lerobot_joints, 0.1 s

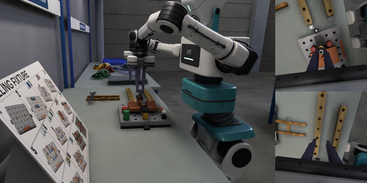R joints 97 71 -79 124 -78 103 -32, 352 -304 128, 0 0 -100, -100 7 0, 39. L joints 118 3 -103 95 -63 77 162, 368 -54 121, 0 0 -100, -97 24 0, 16. Torso joints 331. Base. Camera 575 950 372, -18 -95 -25, -98 19 2
{"right_j1.pos": 96.7, "right_j2.pos": 71.4, "right_j3.pos": -78.7, "right_j4.pos": 124.2, "right_j5.pos": -78.3, "right_j6.pos": 103.3, "right_j7.pos": -31.8, "right_grip.pos": 31, "left_j1.pos": 118.1, "left_j2.pos": 3.3, "left_j3.pos": -103.5, "left_j4.pos": 95.3, "left_j5.pos": -62.7, "left_j6.pos": 77.0, "left_j7.pos": 161.9, "left_grip.pos": 13, "t1.pos": 331.2, "forward.pos": 0.0, "left.pos": 0.0, "turn_left.pos": 0.0}

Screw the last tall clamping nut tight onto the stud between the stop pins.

{"right_j1.pos": 96.7, "right_j2.pos": 71.4, "right_j3.pos": -78.7, "right_j4.pos": 124.2, "right_j5.pos": -78.3, "right_j6.pos": 103.3, "right_j7.pos": -31.8, "right_grip.pos": 31, "left_j1.pos": 117.5, "left_j2.pos": 3.2, "left_j3.pos": -104.0, "left_j4.pos": 95.6, "left_j5.pos": -63.3, "left_j6.pos": 76.3, "left_j7.pos": 162.2, "left_grip.pos": 0, "t1.pos": 331.2, "forward.pos": -0.1, "left.pos": 0.0, "turn_left.pos": 0.0}
